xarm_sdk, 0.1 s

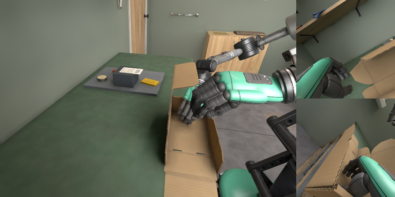R 515 -17 19, 31 2 -95, 9 99 5, 29, tips 15 26 124, 21 69 126, 4 70 125, -13 70 121, -27 72 109. L 526 212 217, 46 -18 -87, -88 3 -47, 20, tips 15 -29 125, 21 -64 125, 4 -64 126, -12 -65 122, -27 -67 109. Base. Camera 620 532 425, 9 -85 -51, -99 -11 2
right.set_servo_cartesian([515.3, -17.3, 19.1, 177.0, 18.1, 173.8])
right.set_gripper_position(257)
right.move_thumb(14.5, 25.6, 124.3)
right.move_index(20.8, 69.5, 125.5)
right.move_middle(4.2, 69.6, 124.8)
right.move_ring(-12.7, 69.9, 121.5)
right.move_little(-27.3, 71.6, 108.8)
left.set_servo_cartesian([525.6, 211.8, 217.5, -151.5, -8.5, -96.7])
left.set_gripper_position(176)
left.move_thumb(15.0, -29.3, 124.6)
left.move_index(21.2, -64.4, 125.2)
left.move_middle(3.9, -64.0, 125.6)
left.move_ring(-12.2, -64.8, 121.6)
left.move_little(-27.5, -66.7, 109.4)
base.move(0.0, 0.0, 0.0)

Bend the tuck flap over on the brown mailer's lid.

right.set_servo_cartesian([515.0, -17.4, 17.1, 176.8, 18.0, 173.8])
right.set_gripper_position(237)
right.move_thumb(15.8, 27.4, 124.2)
right.move_index(20.6, 69.8, 125.3)
right.move_middle(4.2, 69.8, 124.9)
right.move_little(-27.4, 71.3, 108.8)
left.set_servo_cartesian([549.5, 244.8, 207.6, -159.7, -16.3, -98.0])
left.move_thumb(14.9, -29.5, 124.8)
left.move_index(21.1, -63.9, 125.7)
left.move_middle(3.9, -64.8, 125.8)
left.move_little(-27.6, -67.3, 109.4)
